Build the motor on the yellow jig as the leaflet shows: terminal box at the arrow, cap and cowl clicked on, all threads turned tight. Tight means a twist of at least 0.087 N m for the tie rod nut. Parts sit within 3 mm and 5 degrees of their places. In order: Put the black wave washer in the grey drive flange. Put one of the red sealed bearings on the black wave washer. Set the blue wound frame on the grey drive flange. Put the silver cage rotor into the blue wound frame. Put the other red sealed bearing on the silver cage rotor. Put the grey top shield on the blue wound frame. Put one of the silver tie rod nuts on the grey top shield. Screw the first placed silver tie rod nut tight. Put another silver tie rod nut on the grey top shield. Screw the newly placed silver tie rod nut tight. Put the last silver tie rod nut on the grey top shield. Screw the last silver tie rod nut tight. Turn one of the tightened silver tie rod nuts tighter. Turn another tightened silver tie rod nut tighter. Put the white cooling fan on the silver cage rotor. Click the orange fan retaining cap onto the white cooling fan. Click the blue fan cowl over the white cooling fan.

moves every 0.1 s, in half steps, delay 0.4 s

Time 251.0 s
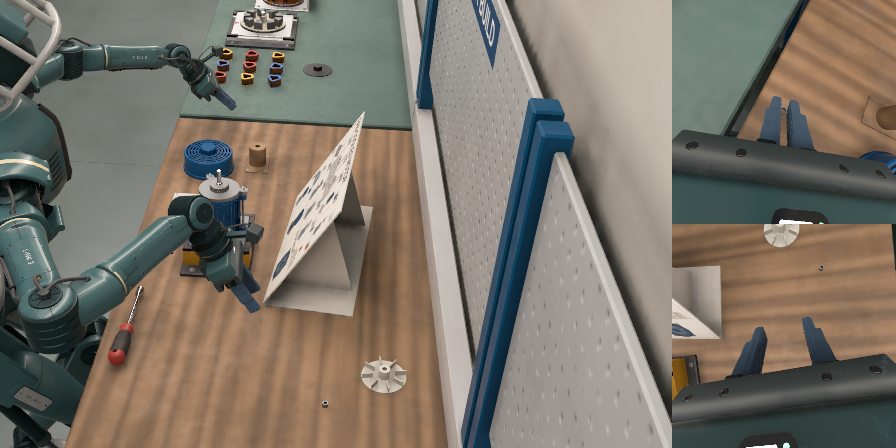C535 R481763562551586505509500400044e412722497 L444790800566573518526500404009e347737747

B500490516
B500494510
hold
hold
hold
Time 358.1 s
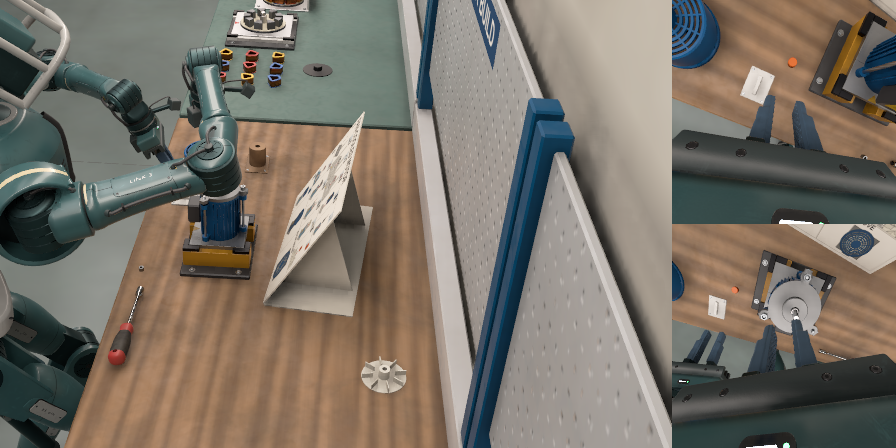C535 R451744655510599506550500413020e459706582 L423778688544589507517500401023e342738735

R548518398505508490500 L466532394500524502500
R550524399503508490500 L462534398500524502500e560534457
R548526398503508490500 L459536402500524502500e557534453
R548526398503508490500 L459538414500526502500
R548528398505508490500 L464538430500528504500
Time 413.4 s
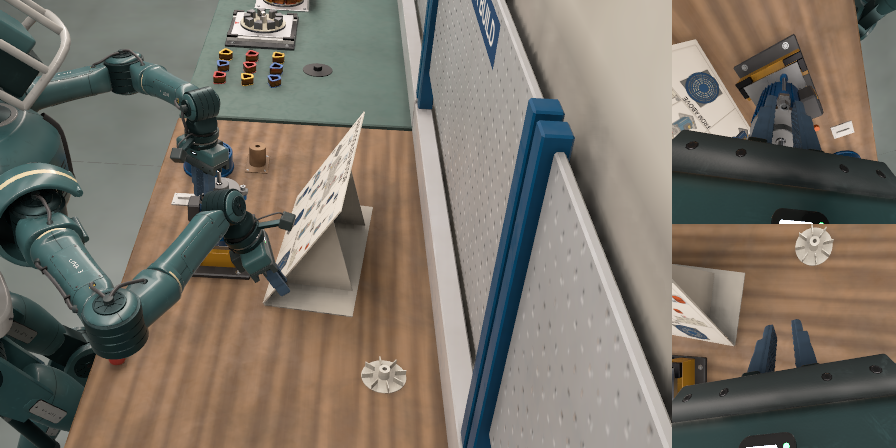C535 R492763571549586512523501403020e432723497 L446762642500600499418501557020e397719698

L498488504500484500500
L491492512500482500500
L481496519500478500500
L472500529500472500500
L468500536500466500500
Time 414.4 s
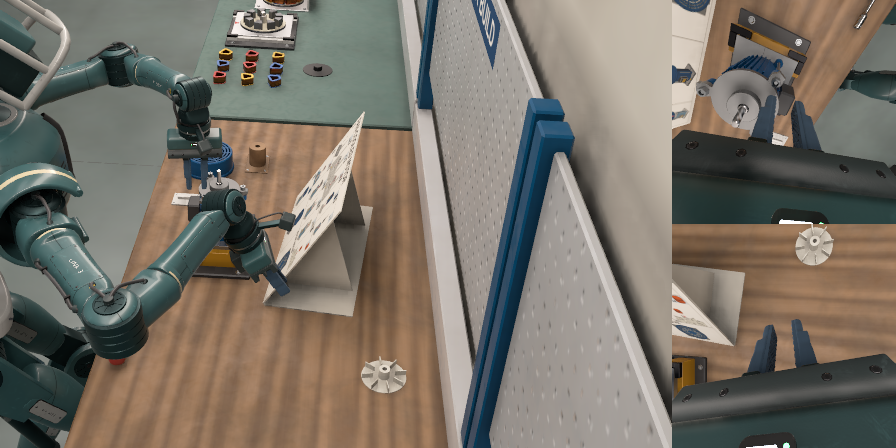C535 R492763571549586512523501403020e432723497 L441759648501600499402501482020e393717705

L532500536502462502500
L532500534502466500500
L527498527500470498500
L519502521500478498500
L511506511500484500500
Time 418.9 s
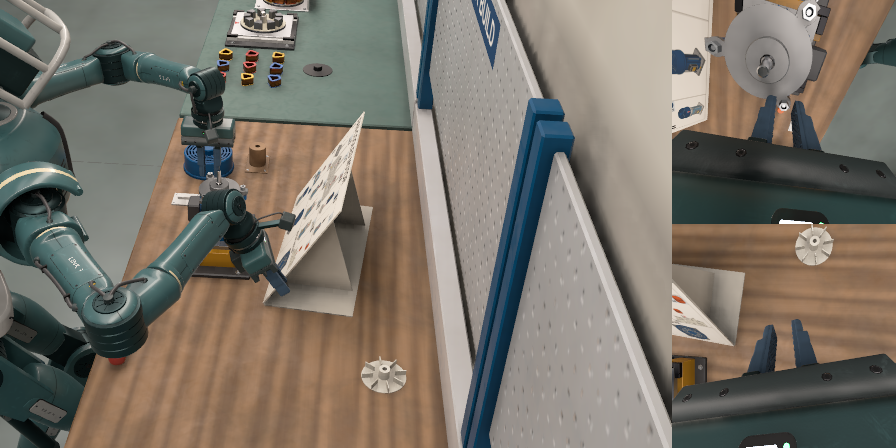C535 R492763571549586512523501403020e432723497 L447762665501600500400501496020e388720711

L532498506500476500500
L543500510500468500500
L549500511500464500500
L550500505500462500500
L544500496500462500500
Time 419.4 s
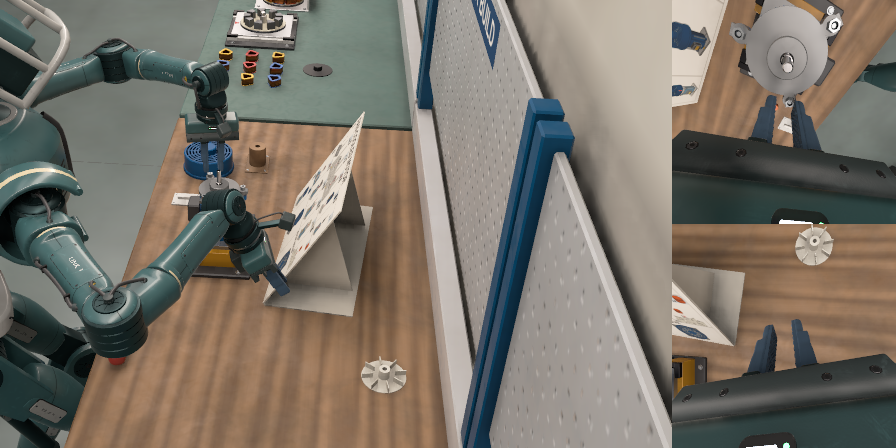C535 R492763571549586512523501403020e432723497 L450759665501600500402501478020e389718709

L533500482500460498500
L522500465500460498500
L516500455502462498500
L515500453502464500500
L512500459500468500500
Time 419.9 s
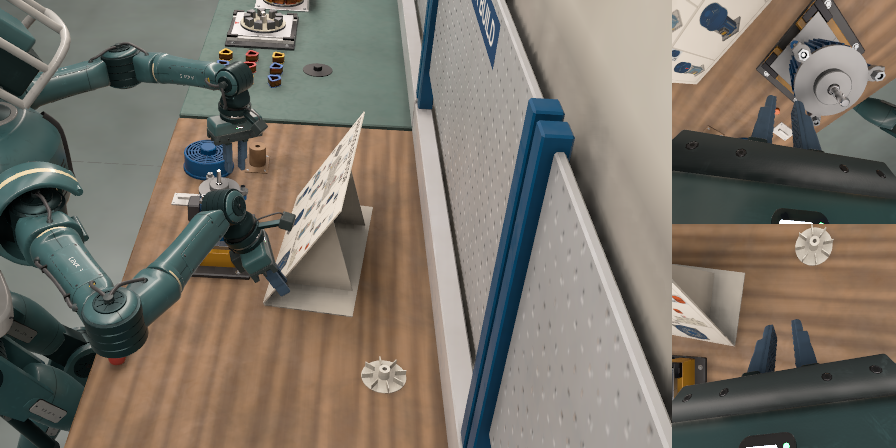C535 R492763571549586512523501403020e432723497 L462759666500600500415500447020e395717701

L510500468498472500500
L505502480500480498500
L503508488500488500500
L500516496500490500500
L500520500500488500500
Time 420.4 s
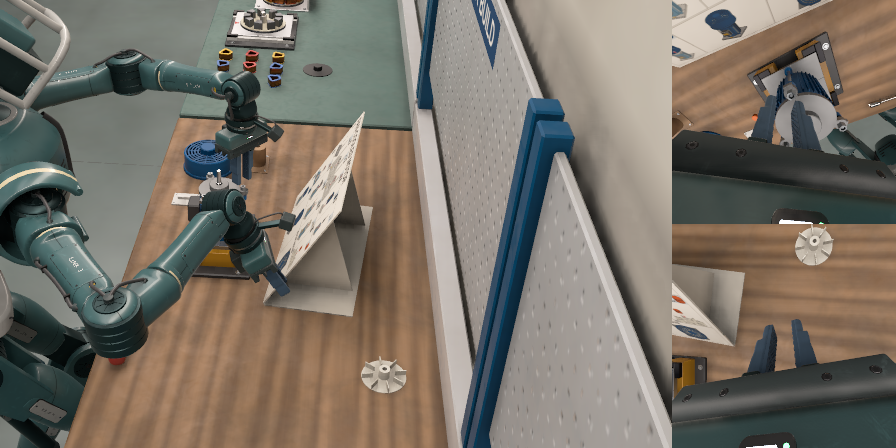C535 R492763571549586512523501403020e432723497 L466760655500600500437500422020e400716692

L500514500
hold
hold
L500500500500500500480
hold
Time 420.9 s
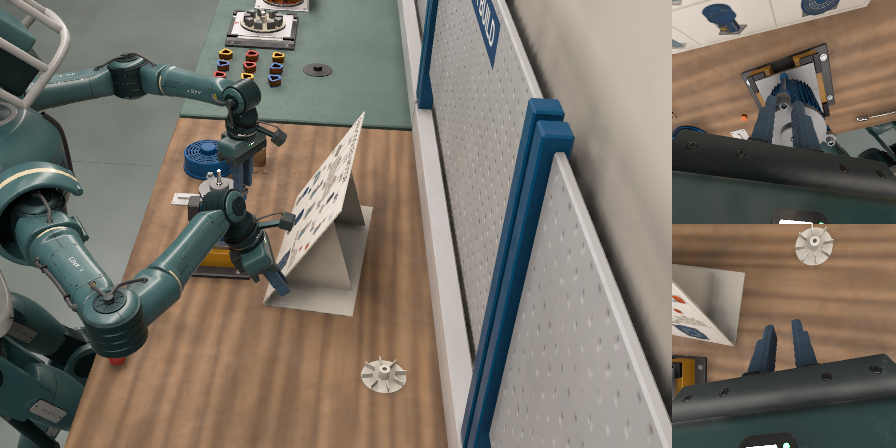C535 R492763571549586512523501403020e432723497 L466763653501600500447501415020e401717690

hold
hold
L500500500500506500500
L500500500500536500500
L500500500500570500500
L500500500500588500500
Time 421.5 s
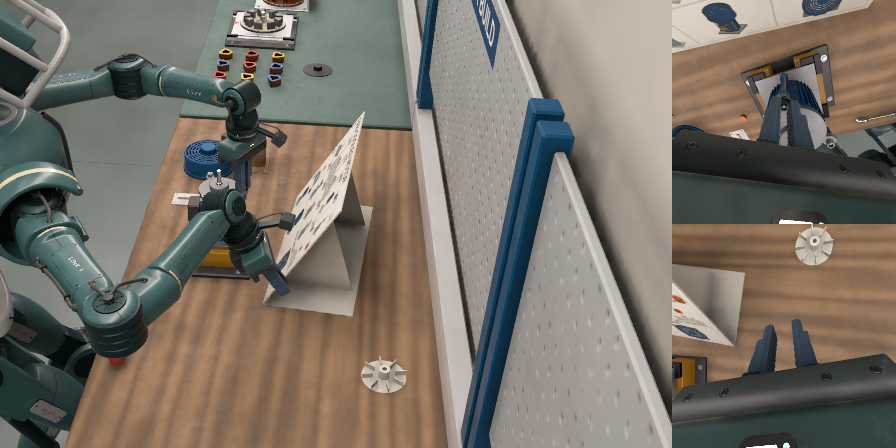C535 R492763571549586512523501403020e432723497 L466763653501600500448501415009e401718690

L500500500500592500500
L500500500500592500500
L500500500500592500500
L500500500500592500500
L500500500500592500500
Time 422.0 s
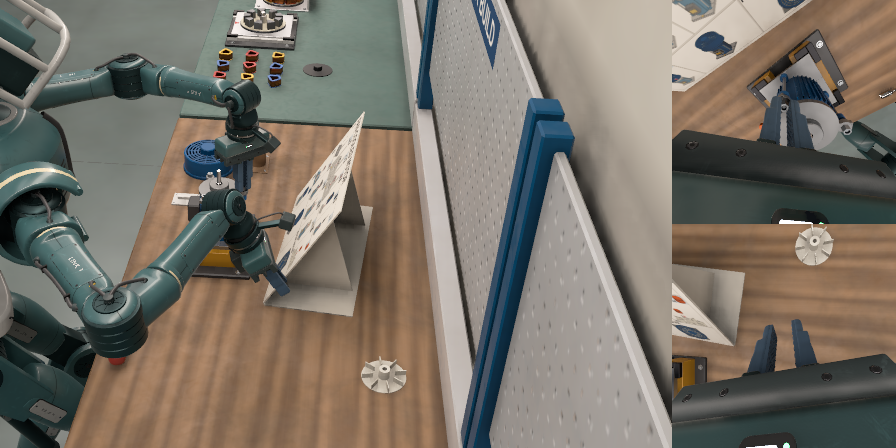C535 R492763571549586512523501403020e432723497 L466763653501600500417501444009e401718690

L500500500500594500500
L500500500500588500500
L500500500500556500500
L500500500500524500500
hold
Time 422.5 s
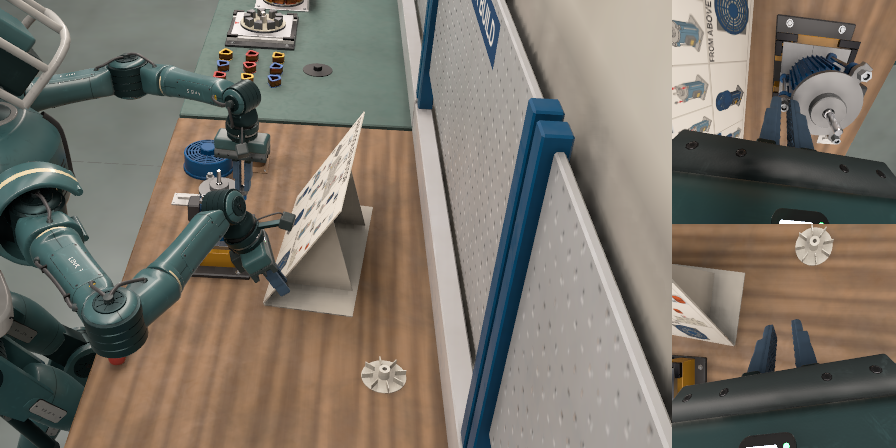C535 R492763571549586512523501403020e432723497 L466763653501600500402501522009e401718690

hold
L500500500500500500510
hold
hold
hold
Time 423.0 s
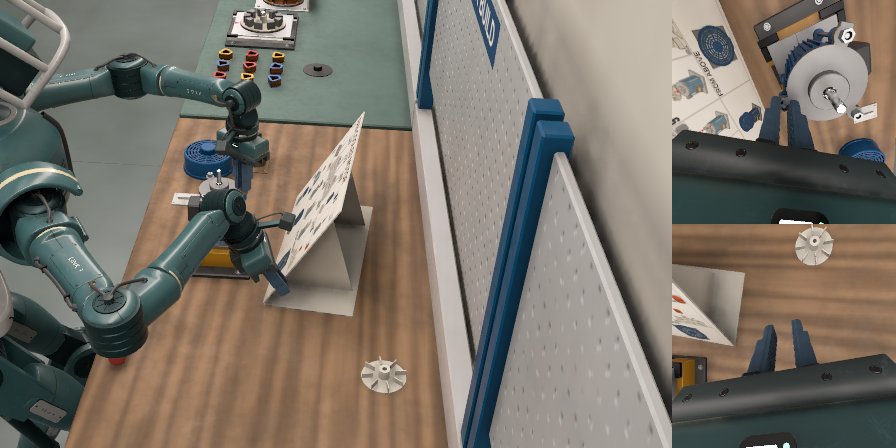C535 R492763571549586512523501403020e432723497 L466763653501600500420501560010e401718690

hold
hold
R514506497500504500500 L500500500500476500500
R531514492500508500504 L500498500500454500500
R551524487500510500500 L500498500500442500500
R567532484500510500505 L500494500500446500500
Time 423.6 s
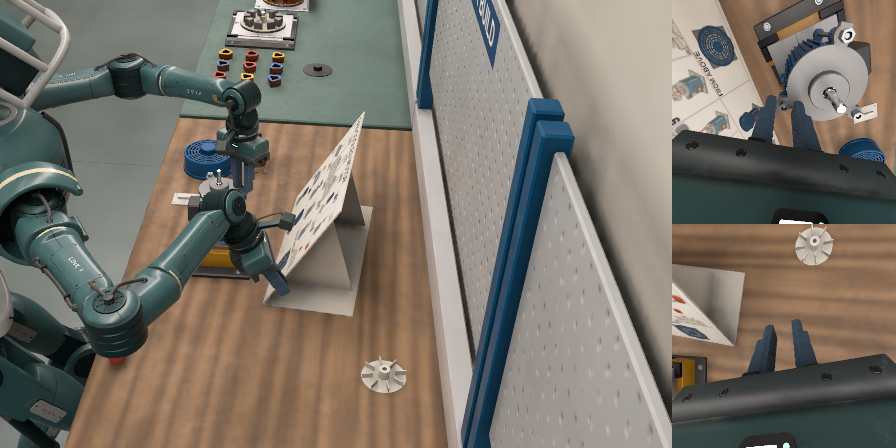C535 R492763571549586512523501403020e432723497 L466763653501600500420501560020e401718690

R579538480500510500500 L500480500500466500500
R587540479500510500504 L500464500500486500500
R587544479500508500500 L500454500498492500500
R587546479500508498500 L498452502498486502500
R585550479500510498500 L494456504496476502500
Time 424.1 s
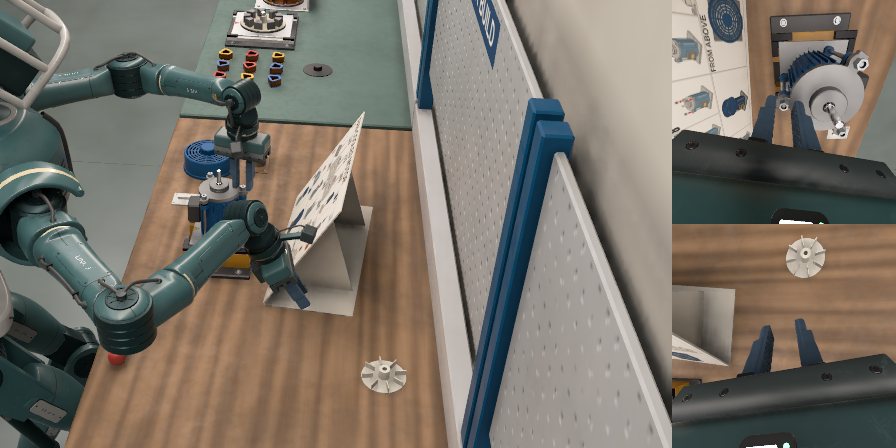C535 R506769567549587508515501401028e437724500 L466761653501600500403501523020e401716690

R583552479500510498503 L492462508494468500500
R573554482500510498500 L487468515492464500500
R561552485500510500500 L481472523492462500500
R543544490500508500500 L475478527492462500500
R524530493500506498500 L472482533492462500500
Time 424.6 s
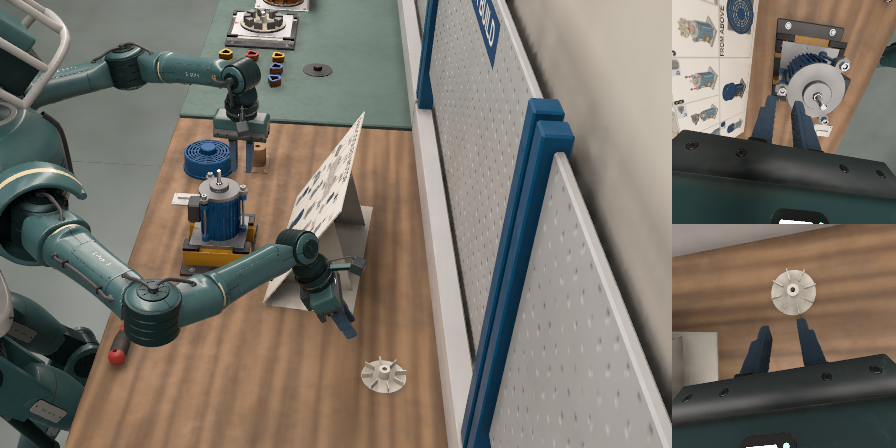C535 R529782562550587504507501400035e446727509 L465750654501600497400501505020e400711690

R510516497 L468486536492462500500
L464490542492462498500
L459494546492462498500
L457496552492462498500
L455500554494462498500
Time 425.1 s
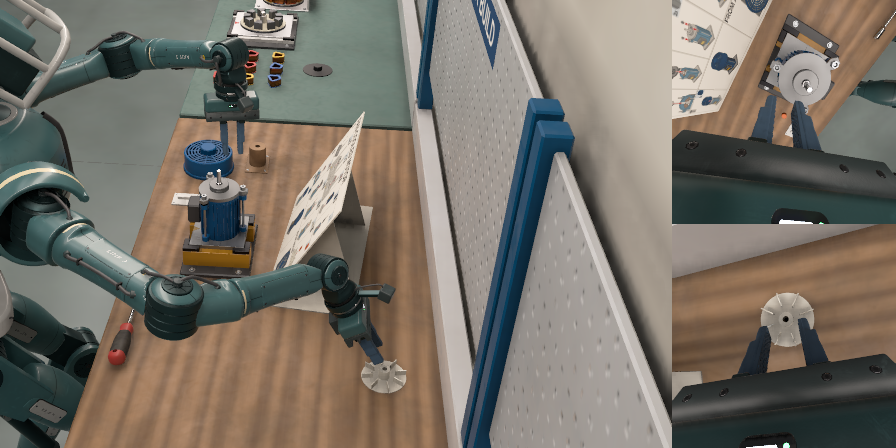C535 R539791559550586501501501400035e450731516 L460744660504600491403501474020e395710699

L453504558494462498500
L451508559494462496500
L448510563494462496500
L448510565494462496500
L446512567494462496500
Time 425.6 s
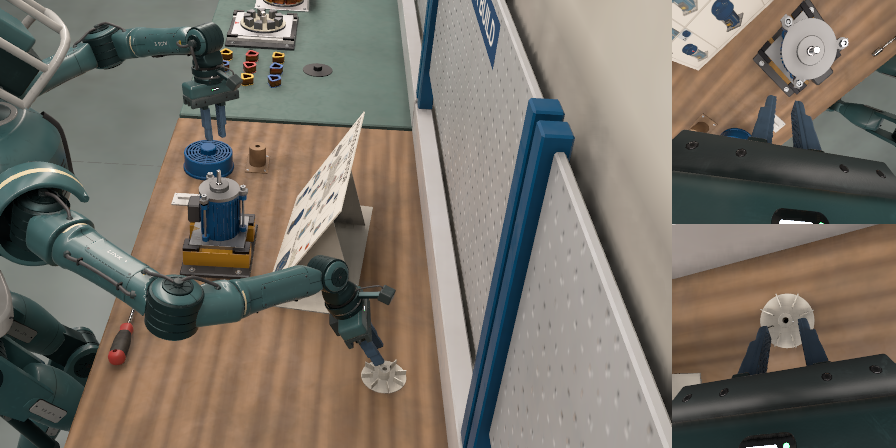C535 R539792559551586501501501400035e450731516 L447743675511598486420501439020e380713718

L446516567494462494500
L444516569496462494500
L444518569496462494500
L444520569496462494500
L446520569498462494500
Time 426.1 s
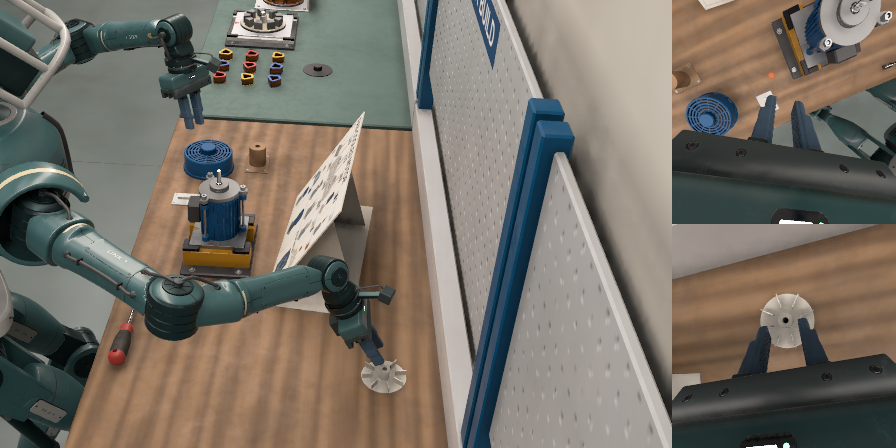C535 R539792559551586501501501400035e450731516 L435746690520597487443500418020e363717729

L446520569498462494500
L446520567498462494500
L446522565498462494500
L450522563500462492500
L452522563500462492500
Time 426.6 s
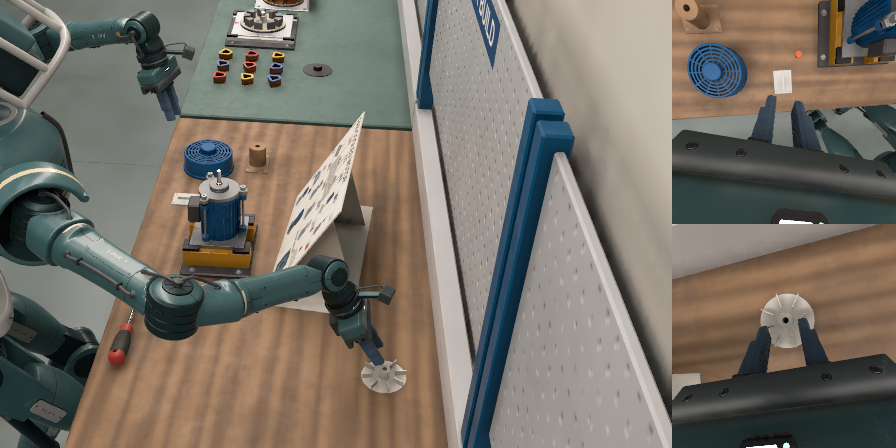C535 R539792559551586501501501400035e450731516 L419751711531595494479500402020e334722737

L455520560500462494500
L455518558500462494500
L459518554502462492500
L461518550502462492500
L466516542502462494500
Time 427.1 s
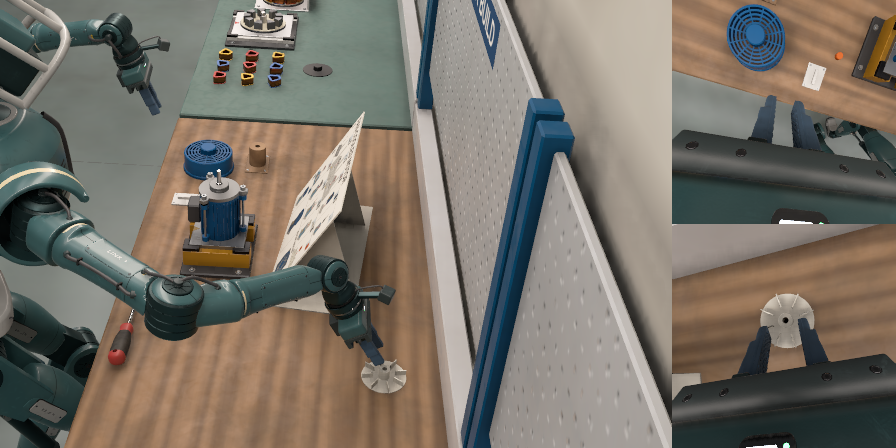C535 R539792559551586501501501400035e450731516 L407756726537593504510500400020e316724736

L470514538502462494500
L476512535504462494500
L478508531504462494500
L485504521504464494500
L489504515504466494500
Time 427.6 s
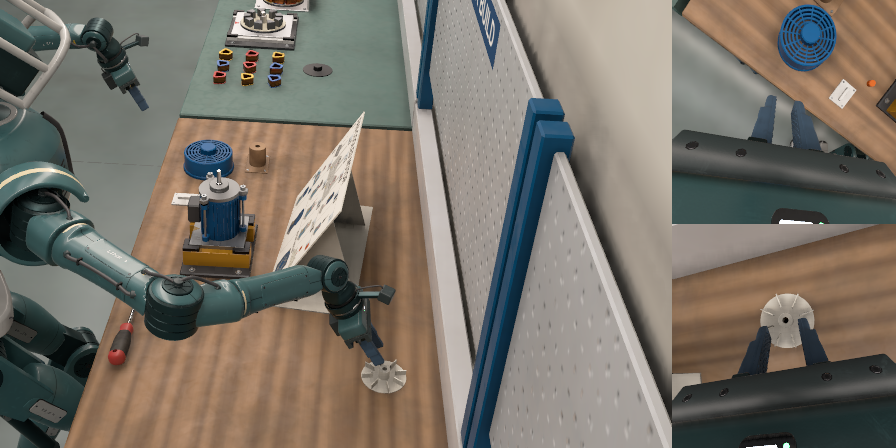C535 R539792559551586501501501400035e450731516 L397761739539590519543500410020e302723732

L493504510504474496500
L496502506504482498500
L498500504
hold
L498500500500500500500
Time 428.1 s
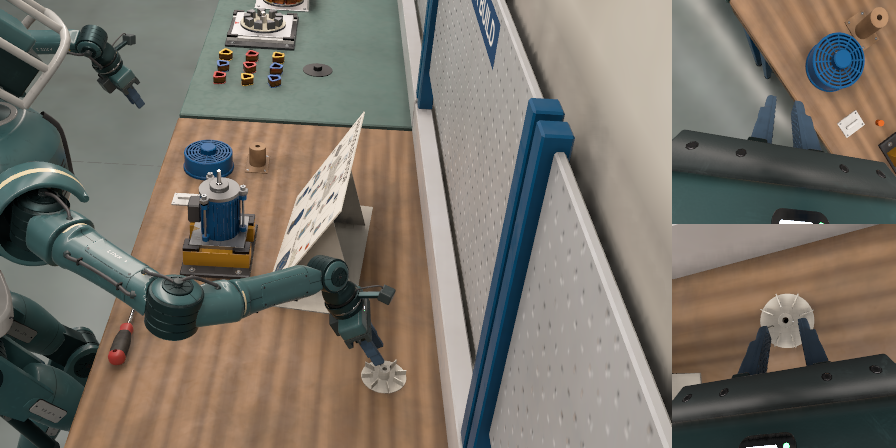C535 R539792559551586501501501400035e450731516 L392763745536587534570499428020e298723730

hold
R502502500 L500500500
R510516501
R516528499e511504517
R518534499500502500500
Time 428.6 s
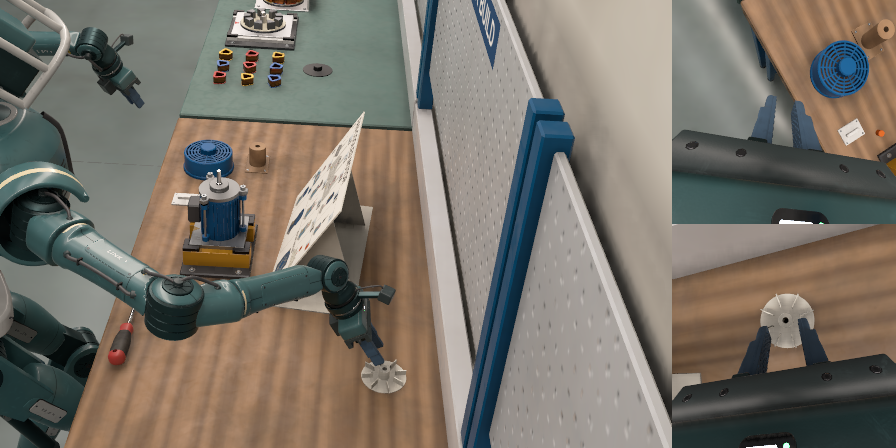C535 R539792559551586501501501400035e450731516 L392763746534586537574500432020e299723730

R518528501500502500500
R514526501
R512522501
R506514498
hold
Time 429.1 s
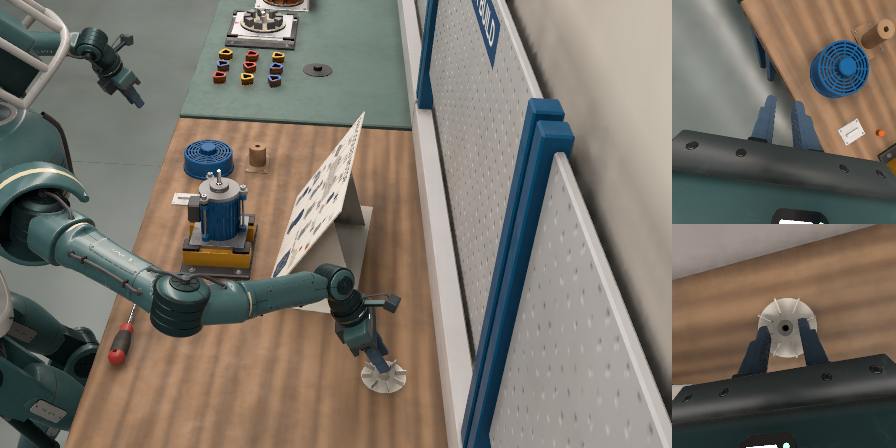C535 R542797559551586500500501400035e452732519 L392763746534586537574500432020e299723730

hold
R500498500500500500474
hold
hold
hold
hold
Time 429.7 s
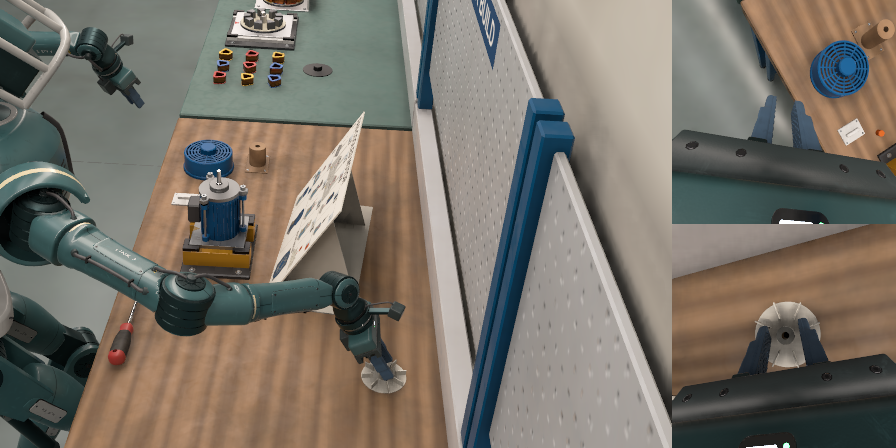C535 R544801559551586500500500400034e454734522 L392763746534586537574500432020e299723730

hold
R500482502
R498458502500498500500
R494428504500496500500
R490408507500494500500
R485394511500492500500
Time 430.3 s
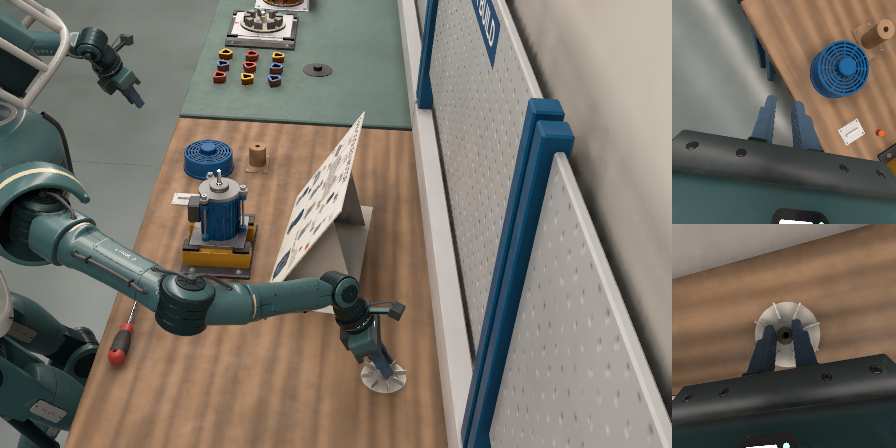C535 R544801559551586500500500400020e454734522 L392763746534586537574500432020e299723730

R481390517500490500500
R473392523500490502500
R466394530500490502500
R458400538500490500500e494470494
R450408543500490500500e496472496
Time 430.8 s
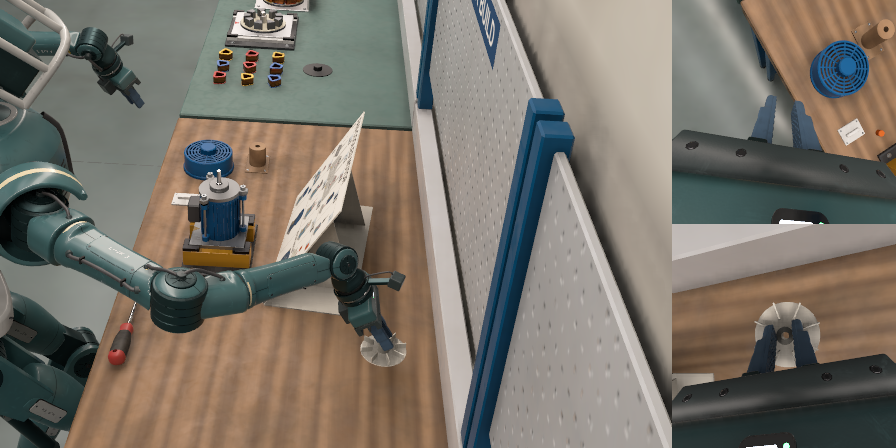C535 R542781560551586502504500400020e452728517 L392763746534586537574500432020e299723730

R441416549500490500500e498476498
R435424555500490500500e500480502
R429432560500490500500e502478506
R424442564500488502500
R420450568500488502500
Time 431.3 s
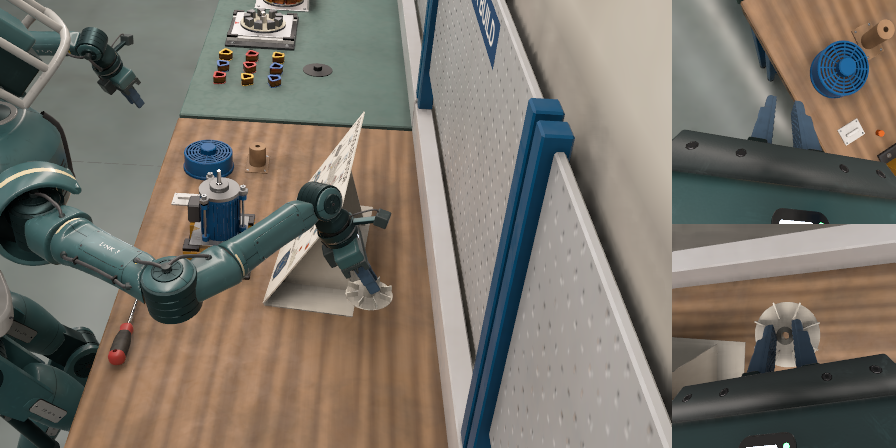C535 R531752570551586507514500401020e450720515 L392763746534586537574500432020e299723730

R418458570500488502500
R414466571500490502500
R414472573500490500500
R412480573500488500500
R412488573500488502500
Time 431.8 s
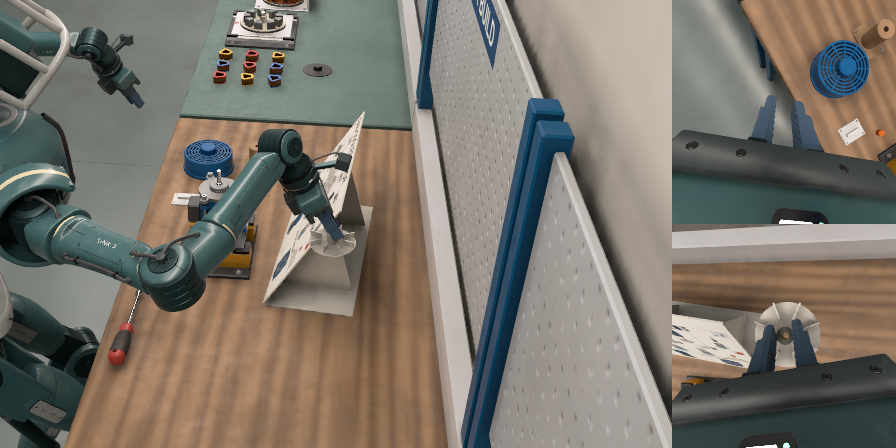C535 R513737584550586511523500403020e451716517 L392763746534586537574500432020e299724730

R410494575500488502500
R410498575502488500500e519478551
R410504573502488500500e517474555
R412512573500488502500
R412520573500486502500
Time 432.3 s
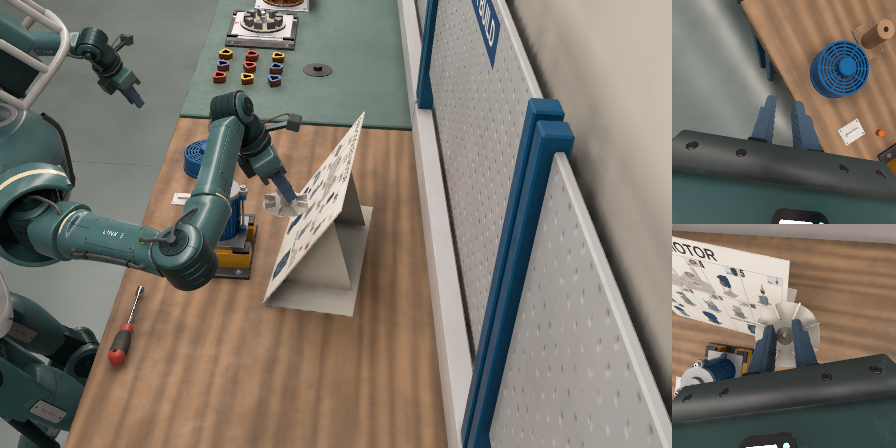C535 R490731603548586516532500405020e455711525 L392763746534586537574500432020e299724730

R412526573500484500500
R418534568500482500500
R429542560500482502500
R450542541502484502500
R471534524502486500500
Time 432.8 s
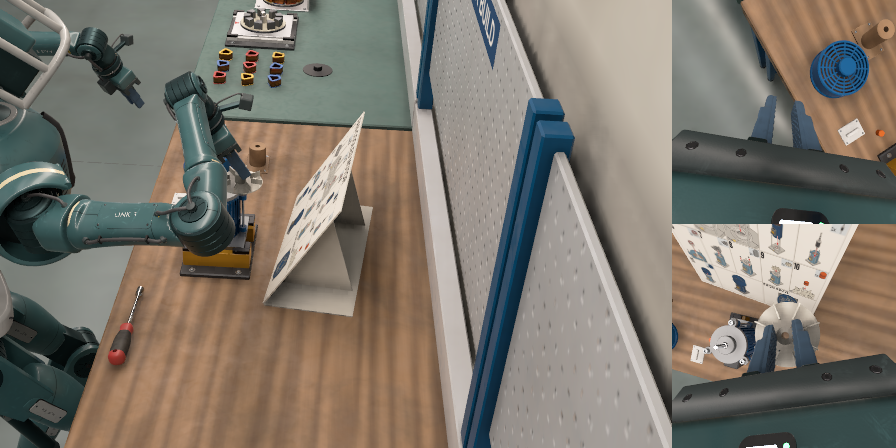C535 R464733624545586522544500410020e461706545 L392763746534586537574500432020e299723730

R487520509
R498506502500496500500
hold
R500500500
R500500504
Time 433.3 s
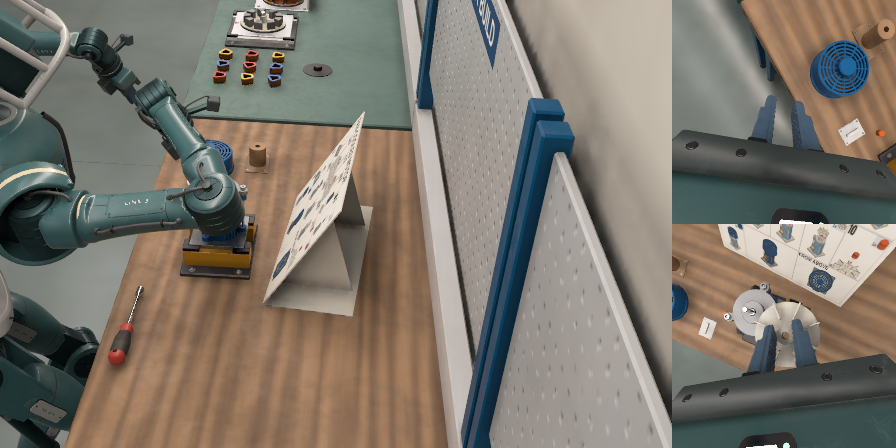C535 R450742636542586528555501417020e463708555 L392763746534586537574500432020e299723730

R503500516
R508502534
R513504557
R514504573e497492562
R512502569
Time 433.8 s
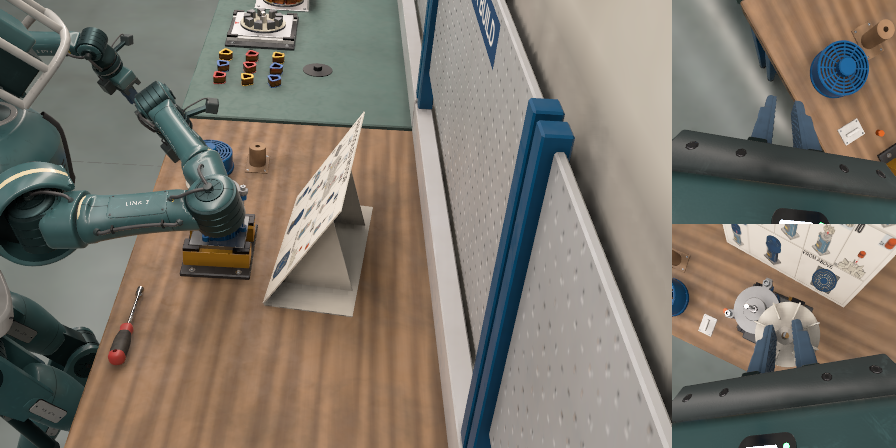C535 R450743637541586529557501418020e463708556 L392763746534586537574500432020e299723730

R509502555
R506508530
R503514512
R500514502
R500512502
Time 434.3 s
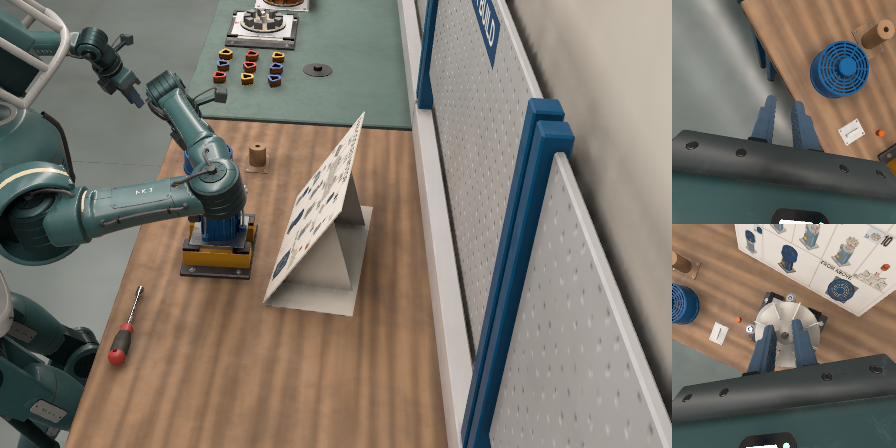C535 R453744650541587528557500418020e463707567 L392763746534586537574500432020e299723730

R500512500
R500510500
R500506500
hold
hold
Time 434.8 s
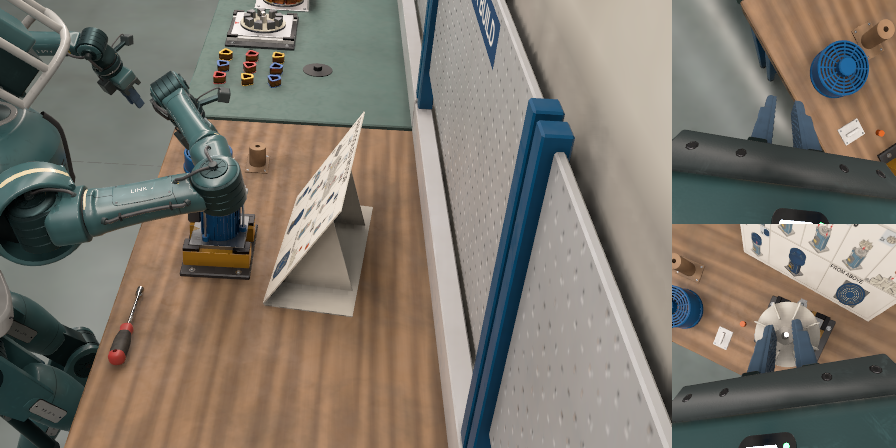C535 R454747655541586529557500418020e463709571 L392763746534586537574500432020e299723730

hold
R500510500
R500520500
R500526500
R500522498
R500518498
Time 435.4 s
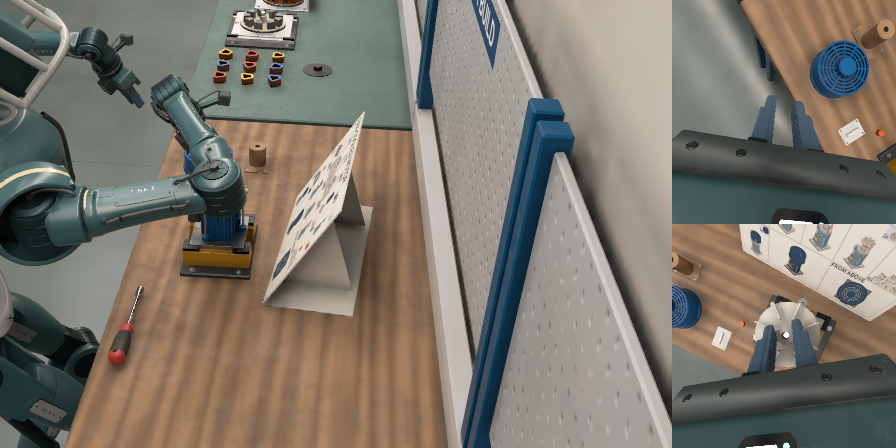C535 R454748655541586529557500418020e463709571 L392763746534586537574500432020e299723730

R500514500
R500508500
hold
R500502500
hold
